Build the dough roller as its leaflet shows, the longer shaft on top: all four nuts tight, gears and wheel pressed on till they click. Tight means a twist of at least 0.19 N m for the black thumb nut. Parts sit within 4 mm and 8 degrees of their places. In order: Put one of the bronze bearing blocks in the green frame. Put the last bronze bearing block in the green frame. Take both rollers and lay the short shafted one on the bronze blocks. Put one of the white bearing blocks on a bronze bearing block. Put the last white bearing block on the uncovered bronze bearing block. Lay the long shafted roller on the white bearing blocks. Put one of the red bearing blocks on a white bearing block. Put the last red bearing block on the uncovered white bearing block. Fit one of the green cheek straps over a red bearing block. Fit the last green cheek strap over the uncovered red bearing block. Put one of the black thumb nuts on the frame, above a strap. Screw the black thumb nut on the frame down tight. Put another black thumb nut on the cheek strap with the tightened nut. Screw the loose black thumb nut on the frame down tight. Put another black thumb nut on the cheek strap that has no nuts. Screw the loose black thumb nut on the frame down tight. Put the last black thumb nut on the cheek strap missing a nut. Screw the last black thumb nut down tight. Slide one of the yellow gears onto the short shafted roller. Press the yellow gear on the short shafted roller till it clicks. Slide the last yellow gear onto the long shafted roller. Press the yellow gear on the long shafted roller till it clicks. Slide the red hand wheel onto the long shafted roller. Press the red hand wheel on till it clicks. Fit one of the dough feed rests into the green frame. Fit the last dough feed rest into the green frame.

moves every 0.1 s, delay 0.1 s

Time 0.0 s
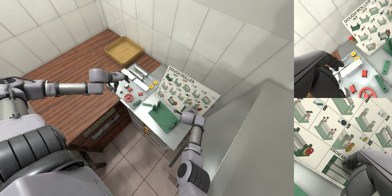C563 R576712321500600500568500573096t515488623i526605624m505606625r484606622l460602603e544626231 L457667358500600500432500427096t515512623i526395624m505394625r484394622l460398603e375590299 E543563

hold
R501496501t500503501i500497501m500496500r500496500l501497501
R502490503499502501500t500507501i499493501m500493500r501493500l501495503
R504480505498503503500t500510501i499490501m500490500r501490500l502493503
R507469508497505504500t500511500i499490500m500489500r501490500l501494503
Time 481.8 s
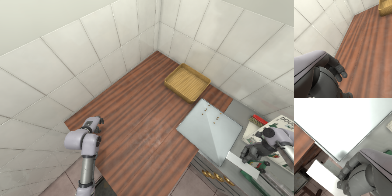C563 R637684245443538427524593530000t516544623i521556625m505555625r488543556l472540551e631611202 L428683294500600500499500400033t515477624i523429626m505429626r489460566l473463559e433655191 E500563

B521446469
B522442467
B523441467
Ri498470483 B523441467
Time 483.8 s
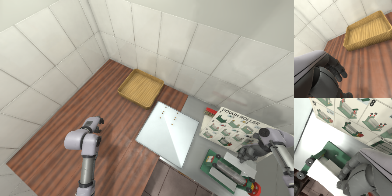C563 R640690241443537427520593531000t516543623i521556625m505554625r488543556l472540551e631615200 L431680289500600500500500400033t515477624i523429626m505429626r489460566l473463559e439652187 E500563

R502538498502498504500
R501530499502498503500
R501519499
R502509499501499500500
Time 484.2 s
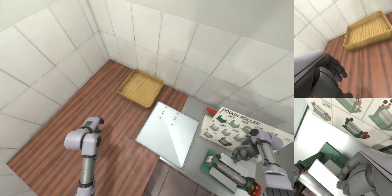C563 R641704241442536426514593534000t516543623i521556625m505554625r488543556l472540551e621627210 L431680289500600500500500400033t515477624i523429626m505429626r489460566l473463559e439652187 E500563

R501503500
hold
Rt507540474i498469482m500476484
R500500500
R501504500
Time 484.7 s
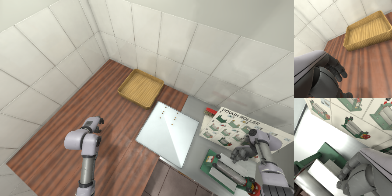C563 R641705240443536426514593535000t516543623i521556625m505554625r488543556l472540551e620628212 L431680289500600500500500400033t515477624i523429626m505429626r489460566l473463559e439652187 E500563

R501508500500500502500
R500511501
R500513501501500502500
R501511500
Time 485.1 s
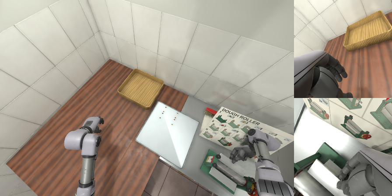C563 R641708240442535426512593535000t516543623i521556625m505554625r488543556l472540551e618629217 L431680289500600500500500400033t515477624i523429626m505429626r489460566l473463559e439652187 E500563

R501508500
R500506501500500500500
R500504501
hold
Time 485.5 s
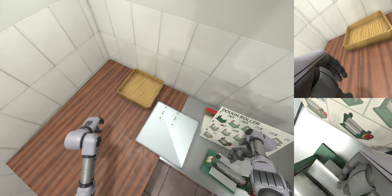C563 R641713240442535427511593536000t516543623i521556625m505554625r488543556l472540551e615630224 L431680289500600500500500400033t515477624i523429626m505429626r489460566l473463559e439652187 E500563

hold
hold
R500503500e500503502 L500503500e500504500
R500507500e500507502 L500508500e500508500
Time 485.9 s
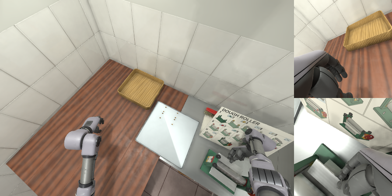C563 R641713240442535427511593536000t516543623i521556625m505554625r488543556l472540551e615629225 L431680289500600500500500400033t515477624i523429626m505429626r489460566l473463559e439652187 E500563

R500508501e500509501 L500509500e500509500
Re500505501
R501500500
hold
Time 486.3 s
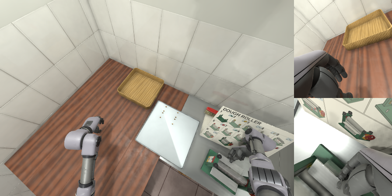C563 R637712246442535426510593536000t516543623i521556625m505554625r488543556l472540551e611628231 L426678292500600500501500400033t515477624i523429626m505429626r489460566l473463559e435650190 E500563

hold
Rt506539476i498471483m500478485
Rt503520491i499485494m500489494
Rt501500500i500500501m500499500
Rt500499500i500501500m500501500
hold
Rt500500499i500500499m500500499
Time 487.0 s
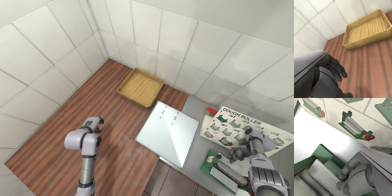C563 R637712246443535426510593536001t516541624i521557627m505556626r488543556l472540551e611628231 L426679292500600500501500400033t515477624i523429626m505429626r489460566l473463559e435651190 E500563

Rt500499499i500501499m500501499
Rt500495500i500504499m500505499r500500501l500500501
Rt500488501i501508499m500510500r500499505l500499504
Rt499489501i501509499m500511500
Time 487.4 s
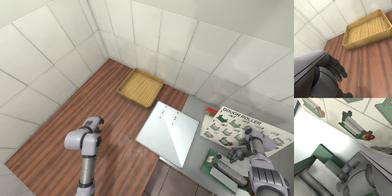C563 R637712246443535426510593536004t516539623i522560625m505558625r488543556l472540551e611628231 L426679292500600500501500400033t515477624i523429626m505429626r489460566l473463559e435650190 E500563

Rm500509501r500499505l500499505
Ri500501500m500502500r500499505l500499504
Ri500498501m500498500r500499505l500499504
Rm500497500r500499504l500499503
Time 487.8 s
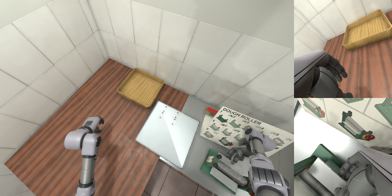C563 R637712246443535426510593536025t515529624i522568624m505569625r489541562l473539557e611628231 L426679292500600500501500400033t515477624i523429626m505429626r489460566l473463559e435651190 E500563

hold
hold
hold
R502499502502501499500
R504498504504501497500
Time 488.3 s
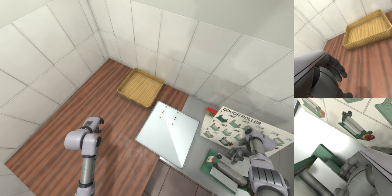C563 R637712246443535426510593536022t515528624i522566625m505566625r489540566l473538559e611628231 L426679292500600500501500400033t515477624i523429626m505429626r489460566l473463559e435651190 E500563

R506493505505501495500
R505486506507501495500
R504475505506501496500
R503463503504501498500
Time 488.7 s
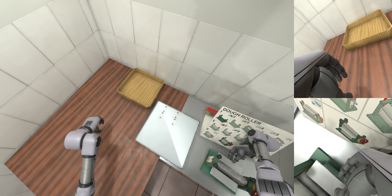C563 R639709248444544430516589543022t515528624i522566625m505566625r489540566l473538559e616627218 L426678292500600500501500400033t515477624i523429626m505429626r489460566l473463559e435651190 E500563

R499456504503500499500
R494453506504499499500
R482458512508497497500
R469470520512494495500
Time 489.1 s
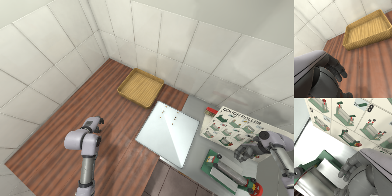C563 R639692250447550432519585548022t515528624i522566625m505566625r489540566l473538559e629612204 L426679292500600500501500400033t515477624i523429626m505429626r489460566l473463559e435650190 E500563

R457481527516492494500
R451488531519491492500
R455491528519492493500
R464493522515494495500
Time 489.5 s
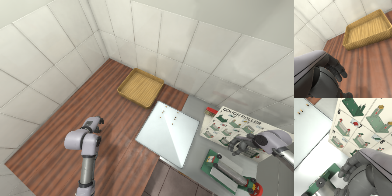C563 R623683261461569440520570568022t515528624i522565625m505566625r489540566l473538559e638592200 L426679292500600500501500400033t515477624i523429626m505429626r489460566l473463559e435651190 E500563

R473495518512495496500
R474496517511495496500
R468496520514493494500
R459494525518492493500
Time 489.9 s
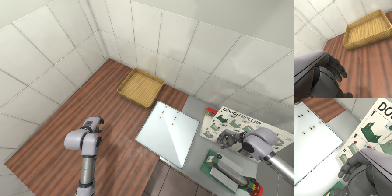C563 R609681269471583452518554582022t515528624i522565625m505566625r489540566l473538559e636598196 L426679292500600500501500400033t515477624i523429626m505429626r489460566l473463559e435651190 E500563

R453493528519491492500
R452493530519490491500
R452493529519490491500
R454494527519491492500
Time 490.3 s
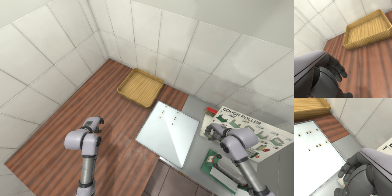C563 R590678282486595474510528596022t515528624i522565625m505566625r489540566l473538559e608633190 L426679292500600500501500400033t515477624i523429626m505429626r489460566l473463559e435651190 E500563

R458495524517492492500
R468496518513494494500
R482498511508496496500
R494500504
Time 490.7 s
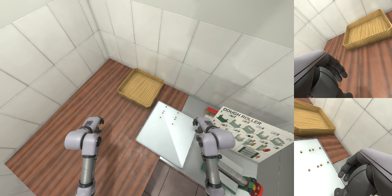C563 R573676293498600497500503600022t515528624i522565625m505566625r489540566l473538559e570650193 L426678292500600500501500400033t515477624i523429626m505429626r489460566l473463559e436651190 E500563

R498500501
hold
hold
hold
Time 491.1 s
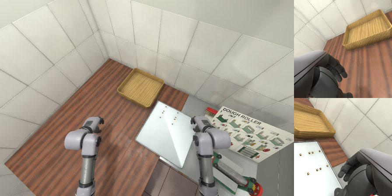C563 R572675294500600500499500600022t515528624i522565625m505566625r489540566l473538559e565651193 L426679292500600500501500400033t515477624i523429626m505429626r489460566l473463559e435651190 E500563

hold
R499501500
hold
hold
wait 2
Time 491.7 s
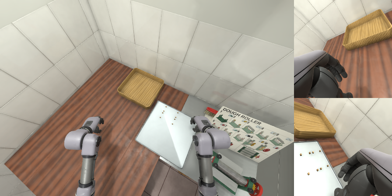C563 R571676294500600500499500600022t515528624i522565625m505566625r489540566l473538559e565651193 L426679292500600500501500400033t515477624i523429626m505429626r489460566l473463559e435651190 E500563

hold
hold
hold
hold
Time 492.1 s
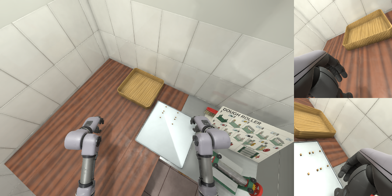C563 R571676294500600500499500600022t515528624i522565625m505566625r489540566l473538559e565651193 L426679292500600500501500400033t515477624i523429626m505429626r489460566l473463559e435651190 E500563

hold
hold
hold
hold
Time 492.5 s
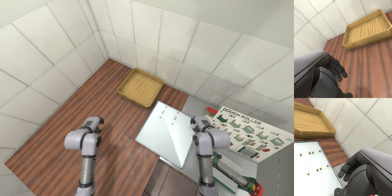C563 R571676294500600500499500600022t515528624i522565625m505566625r489540566l473538559e565651193 L426679292500600500501500400033t515477624i523429626m505429626r489460566l473463559e435651190 E500563

done
